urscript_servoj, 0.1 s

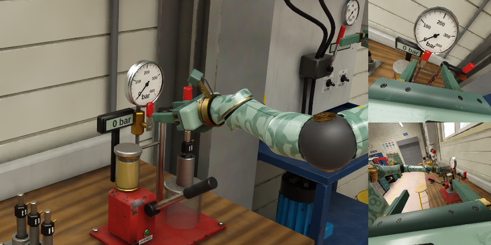R joints 34 31 -17 124 -99 71 -50, 392 -52 1312, 11 99 -7, 99 -11 2, 110. L joints 54 71 -63 101 17 -34 92, 607 421 1177, 96 0 -29, 5 -98 17, 60. Torso joints 467. Camera -305 1375 1634, 63 -70 -34, -73 -68 6
servoj([0.5997, 0.5324, -0.3011, 2.1566, -1.7329, 1.2418, -0.8794]) # right
rq_move(0) # right
servoj([0.9395, 1.2354, -1.0924, 1.7590, 0.3012, -0.5886, 1.6114]) # left
rq_move(117) # left
set_torso([0.467])

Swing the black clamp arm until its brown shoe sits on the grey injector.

servoj([0.6012, 0.5327, -0.3012, 2.1550, -1.7328, 1.2425, -0.8796]) # right
servoj([1.0786, 1.1877, -1.1457, 1.8641, 0.6831, -0.9355, 1.5597]) # left
